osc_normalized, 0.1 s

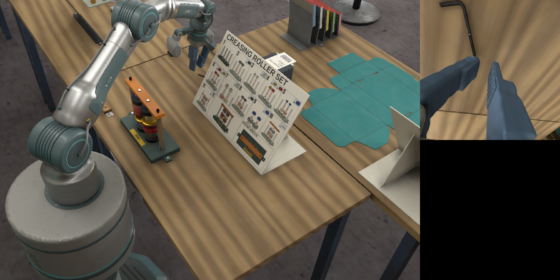R 696 198 56, -11 9 -99, -98 16 13, 19. Base. Camera -264 -873 1111, 49 50 -71, 71 -70 0

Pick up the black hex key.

[0.064, -0.052, -0.036, -0.051, -0.054, 0.154, 0.59, 0.000, 0.000, 0.000]
